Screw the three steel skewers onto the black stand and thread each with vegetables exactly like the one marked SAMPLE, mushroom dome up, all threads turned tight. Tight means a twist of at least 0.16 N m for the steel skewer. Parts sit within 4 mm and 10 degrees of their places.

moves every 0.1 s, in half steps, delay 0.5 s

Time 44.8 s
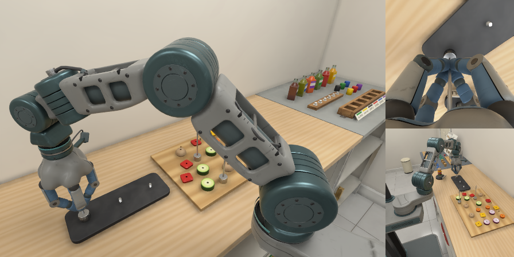C531 R427612344500600500556500417000t500491657i510500657m500508657r492500657e495526329

R503498499498610499500
R503498499498612499500
R503498497500612500500
R503498497501612498500i467499474m501469476r531499476
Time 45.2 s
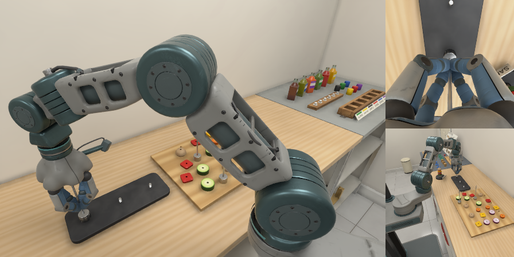C531 R427612344500600500476500403000t500491657i510500657m500508657r492500657e494525326

R501498496500612500500
R501498496500612500500
R501498496500610500500
R501498496498610499500
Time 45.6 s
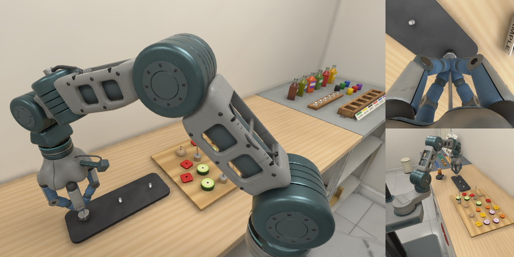C531 R427612344500600500412500452000t500491657i510500657m500508657r492500657e493525325

R501498496500610500500
R501498496500612500500
R501498498500612500500i467499473m501469476r531499476
R499498497500610500500i467499473m501469476r531499476
